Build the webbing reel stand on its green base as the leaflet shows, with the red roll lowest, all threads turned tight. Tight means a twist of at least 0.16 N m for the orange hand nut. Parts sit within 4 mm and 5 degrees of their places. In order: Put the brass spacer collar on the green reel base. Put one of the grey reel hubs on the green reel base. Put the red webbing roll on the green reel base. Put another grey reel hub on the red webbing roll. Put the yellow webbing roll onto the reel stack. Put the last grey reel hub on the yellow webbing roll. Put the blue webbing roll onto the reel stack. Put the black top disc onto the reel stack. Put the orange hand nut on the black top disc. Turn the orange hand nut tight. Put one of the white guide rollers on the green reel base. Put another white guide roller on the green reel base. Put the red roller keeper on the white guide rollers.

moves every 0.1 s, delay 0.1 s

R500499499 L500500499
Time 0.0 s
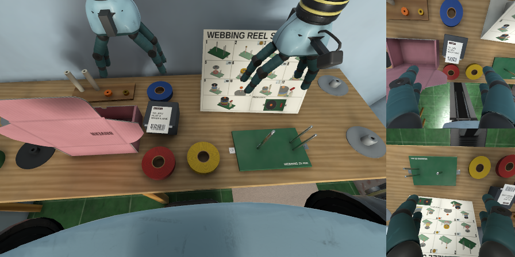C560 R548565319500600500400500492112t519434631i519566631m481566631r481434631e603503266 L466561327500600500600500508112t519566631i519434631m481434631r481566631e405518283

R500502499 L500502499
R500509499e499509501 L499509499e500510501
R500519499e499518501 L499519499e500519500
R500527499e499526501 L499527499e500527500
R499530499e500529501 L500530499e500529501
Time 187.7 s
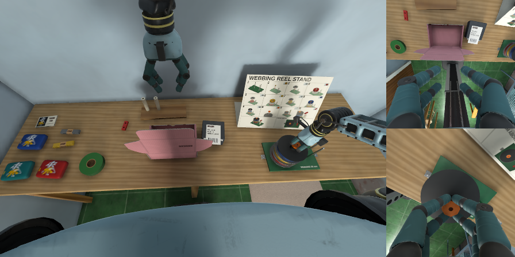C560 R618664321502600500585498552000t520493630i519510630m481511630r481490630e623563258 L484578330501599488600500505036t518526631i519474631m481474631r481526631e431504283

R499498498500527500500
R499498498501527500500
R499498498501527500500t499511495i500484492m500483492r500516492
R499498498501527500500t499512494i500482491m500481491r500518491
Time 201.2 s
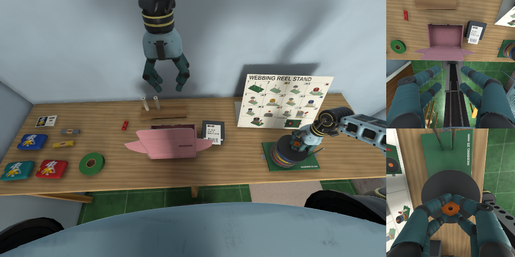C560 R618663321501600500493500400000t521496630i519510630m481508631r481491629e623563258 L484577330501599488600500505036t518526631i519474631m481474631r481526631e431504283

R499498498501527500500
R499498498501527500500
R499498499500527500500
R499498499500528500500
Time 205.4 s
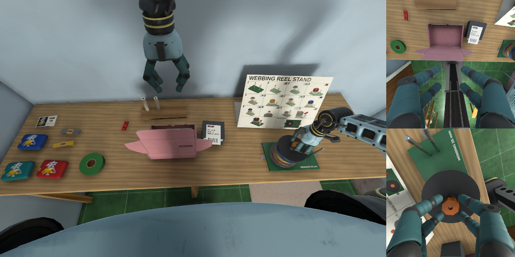C560 R618664321501600500473501404027t518479631i519521631m481522631r481479631e623563259 L484578330501599488600500505036t518526631i519474631m481474631r481526631e431504284

R499499498499428499500
R499499499499429499500
R499499499499429499500t500505500i500495500m500495500r500505500
R499499499500429499500
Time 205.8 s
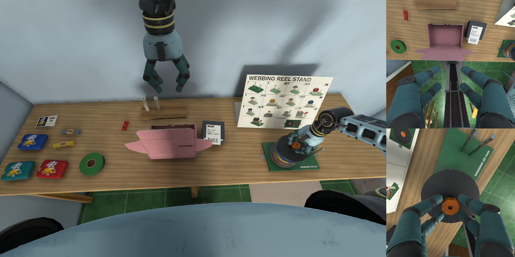C560 R618664321501600500552499415027t518479631i519521631m481522631r481479631e623563259 L484578330501599488600500505036t518526631i519474631m481474631r481526631e431504284

R499499499500431500500i500495500r500505500
R500499499500443500500t500505500i500495500m500495500r500505500
R499499499500458500500t500505500i500495500m500496500r500505500
R499499499500475500500i500495500m500496500r500505500
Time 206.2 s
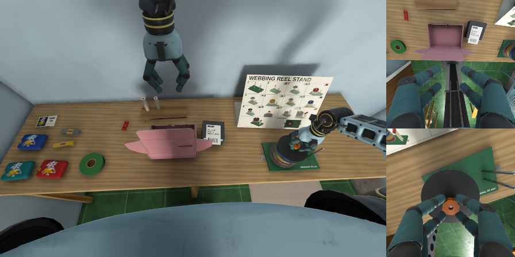C560 R619664321501600500597499475016t518484631i519516631m481517631r481484631e623563259 L484578330501599488600500505036t518526631i519474631m481474631r481526631e431504284

Rt500505500i500500499m500495500r500500499
Rt500505500i500501500r500499500
Rt500505500m500495500
Rt500506500m500494500
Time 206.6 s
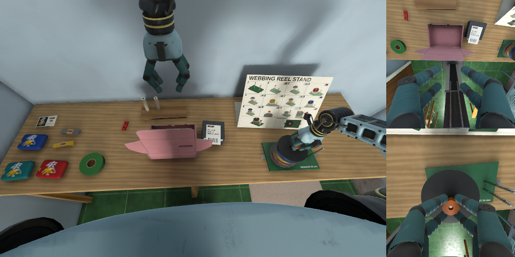C560 R619663321501600501600499496011t519488632i519515631m481514632r481485631e623563259 L484578330501599488600500505036t518526631i519474631m481474631r481526631e431504284

Rt500507499m500493499
R500500498500505500500m500492499
R501500499500513500500m500491499
R501501499500528500500t499509496i500489497m500487495r500510497
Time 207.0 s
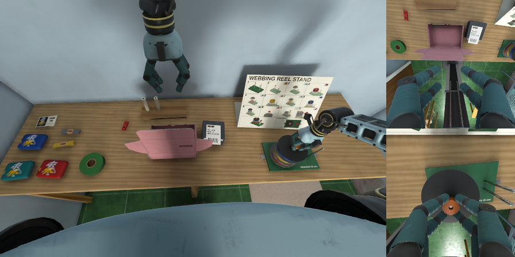C560 R619663321501600500600499494009t520491633i519516632m481512633r481485631e623563259 L484578330501599488600500505036t518526631i519474631m481474631r481526631e431504284

R501501499501546500500t499515493i500480492m500479489r500519492
R500501499501560500500t499520489i500475487m500473483r500525487
R500500499501568500500i500478488m500474485r500522488
R500499499501563500500i500480489r500521489
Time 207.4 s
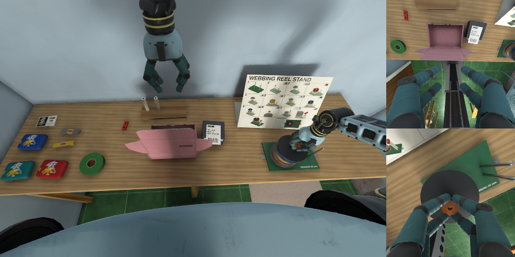C560 R619664321501600500584499446000t520494631i519509630m481508631r481490630e623563259 L484578330501599488600500505036t518526631i519474631m481474631r481526631e431504284

R500499499501551500500t498516492
R500499499501539500500
R500499499500532500500
R500499499500529500500
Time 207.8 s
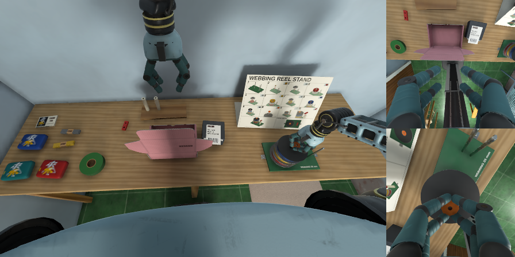C560 R619664321501600501541500409000t521495630i519509630m481508631r481490630e623564258 L484578330501599488600500505036t518526631i519474631m481474631r481526631e431504284

R500499499500528500500
R500499499501527500500
R500498499501527500500
R500498499501527500500
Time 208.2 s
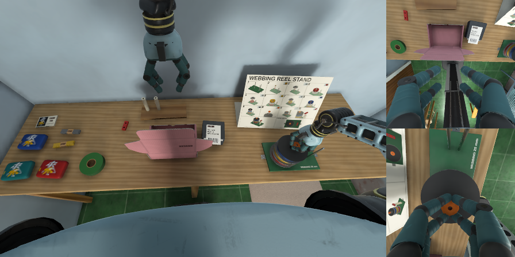C560 R619664321501600500510500401000t521495630i519509630m481508631r481490630e623564258 L484578330501599488600500505036t518526631i519474631m481474631r481526631e431504284

R501499499500527500500
R501499499500528500500e500498502
R501498499500528499500
R501498499500528499500
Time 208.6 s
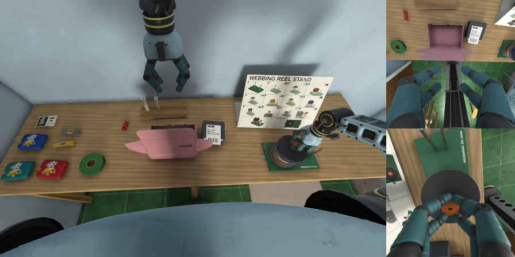C560 R619664321501600500479501402000t521495630i519509630m481508631r481490630e623563258 L484578330501599488600500505036t518526631i519474631m481474631r481526631e431504284

R501499499500527500500
R501498499500527500500
R501498499501527500500
R501498499501527500500
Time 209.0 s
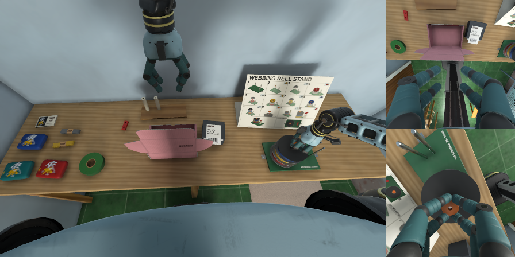C560 R619663321501600500450501414000t521495630i519509630m481508631r481490630e624563259 L484577330501599488600500505036t518526631i519474631m481474631r481526631e431504283

R501498499501527500500
R501498499500528500500
R501498499500528499500
R501498499500528499500
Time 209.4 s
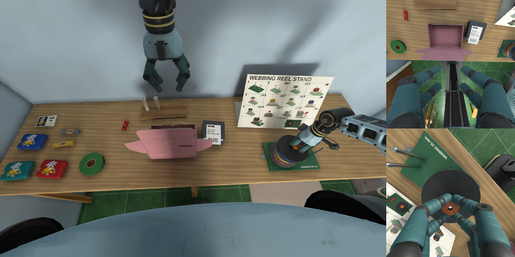C560 R619663321501600501426501433000t521495630i519509630m481508631r481490630e624563259 L484577330501599488600500505036t518526631i519474631m481474631r481526631e431504283

R501498499500527500500
R501498499500527500500
R501498498500527500500
R501498498501528500500
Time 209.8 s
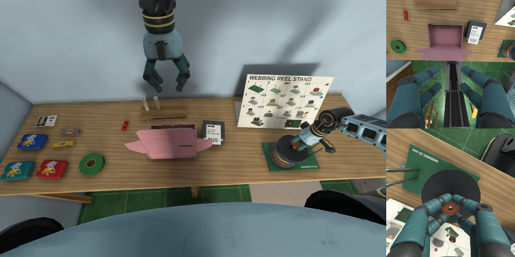C560 R619663321501600500409501459000t521495630i519509630m481508631r481491629e623563259 L484577330501599488600500505036t518526631i519474631m481474631r481526631e431504283

R501498498501528500500
R501498498500528500500
R501498498500528500500
R500498498500525500500
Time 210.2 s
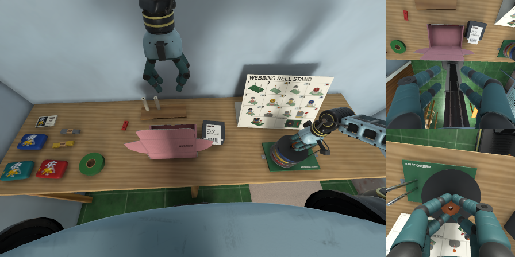C560 R619663321501600501401501485000t521495630i519509630m481508631r481492629e624563258 L484578330501599488600500505036t518526631i519474631m481474631r481526631e431504283

R500498498500520499500
R499499498500498500500
hold
hold
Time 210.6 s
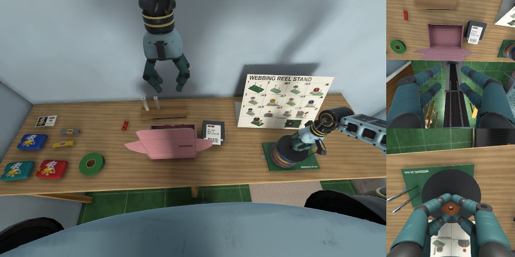C560 R619663321501600500400501499000t521495631i519509629m481509631r481493629e623563258 L484578329501599488600500505036t518526631i519474631m481474631r481526631e431504283

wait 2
Rt499516492m500476486
Rt499509495i500487494m500483491r500511494
Rt499495499i500501499m500499497r500497499
Rt499484501i500513502m500512500r500486502
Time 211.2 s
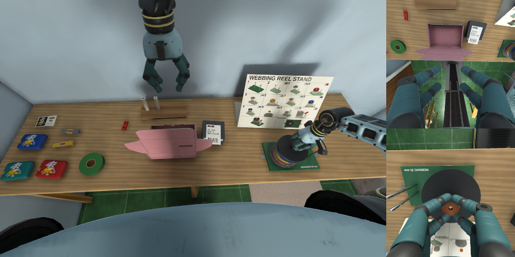C560 R619663321501600500400501497000t521494631i519509629m481509631r481492629e623563258 L484578330501599488600500505036t518526631i519474631m481474631r481526631e431504283

Rt499483501i500515502m500515500r500485502
Rt499483500i500517502m500516500r500483502
Rt498493500i500516502m500511500r500485502
Rt499499500i500505501m500503500r500495501
